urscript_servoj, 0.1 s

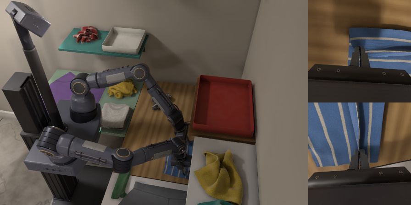R joints 7 95 53 44 -90 66 -46, 672 -48 769, 18 -1 -98, 98 -5 18, 3. L joints 6 75 10 65 -62 28 39, 677 156 772, 38 -2 -92, -6 -100 0, 2. Torso joints 567. Base. Camera 681 -927 2154, -13 70 -70, 99 16 -2
servoj([0.1227, 1.6501, 0.9300, 0.7599, -1.5720, 1.1547, -0.8015]) # right
rq_move(248) # right
servoj([0.1123, 1.3019, 0.1806, 1.1338, -1.0747, 0.4973, 0.6844]) # left
rq_move(250) # left
set_torso([0.567])
set_base([0.000, 0.000, 0.0000])

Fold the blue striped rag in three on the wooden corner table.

servoj([0.1225, 1.6502, 0.9300, 0.7590, -1.5719, 1.1558, -0.8019]) # right
rq_move(219) # right
servoj([0.1111, 1.3021, 0.1789, 1.1340, -1.0756, 0.4976, 0.6864]) # left
rq_move(213) # left
set_base([0.000, 0.000, -0.0001])
